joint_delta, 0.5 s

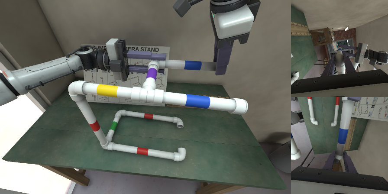R joints 142 39 -115 106 -71 107 -14, 421 -287 364, 14 -42 -90, 91 -31 29, 32. L joints 87 20 -91 69 0 60 -4, 480 -124 356, -32 -95 1, 0 1 100, 32. Torso joints 382. Base. Head -10 44. Camera 151 -14 535, 71 -12 -69, -17 -98 0

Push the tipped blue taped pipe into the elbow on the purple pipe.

R490474508483507494509490 L500492501498500497500468 B500500500
